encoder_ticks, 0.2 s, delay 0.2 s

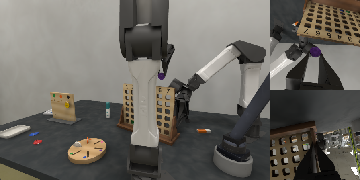R joints 45 4 129 15 34 -53, 217 25 59, -37 80 -48, -91 -42 0, 8. L joints 42 -6 75 76 76 -20, 269 75 289, 25 -55 -79, 92 40 1, 31. Camera -186 465 317, 86 -49 -17, -49 -87 0
2556,2097,3520,2216,2435,1442,8,2529,1981,2898,2913,2914,1818,31

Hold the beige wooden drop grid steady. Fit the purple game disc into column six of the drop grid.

2556,2097,3520,2216,2435,1442,0,2536,2007,2891,2937,2931,1818,27
